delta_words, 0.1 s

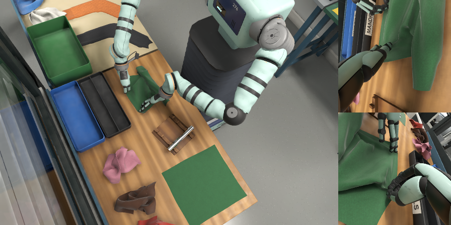R -113 1128 624, 0 100 0, 16 0 -99, 0, tips 14 35 101, 17 46 103, 3 49 103. L 47 1129 516, 25 92 -29, 97 -24 7, 26, tips 47 -87 63, 24 -121 78, 3 -130 84. Base. Camera 1938, 8 91 40, 100 -8 0

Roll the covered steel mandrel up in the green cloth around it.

R down 2 away 1 tipaway 0 open 2t499497502i500501501m500500501 L right 1 down 2 tipright 1 close 1t499500500i499500502m502503502 B500500500
